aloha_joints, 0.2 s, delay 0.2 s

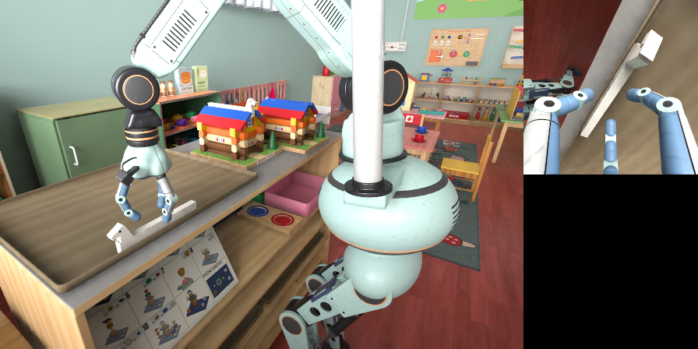R joints -57 36 98 -11 41 63, 267 438 879, 0 0 -100, 100 2 0, 56, tips 0 -37 146, 30 17 146, -32 18 147. Torso joints 265. Base. Camera -225 759 1197, 52 -76 -40, -82 -57 1
[-0.988, 0.634, 1.714, -0.188, 0.721, 1.106, 0.39, 0.000, -0.037, 0.146, 0.030, 0.017, 0.146, -0.032, 0.018, 0.147, 0.265, 0.000, 0.000, 0.000]

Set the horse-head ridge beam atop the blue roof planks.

[-0.981, 0.668, 1.714, -0.195, 0.686, 1.110, 0.34, 0.000, -0.034, 0.146, 0.027, 0.016, 0.146, -0.029, 0.016, 0.147, 0.265, 0.000, 0.000, 0.000]
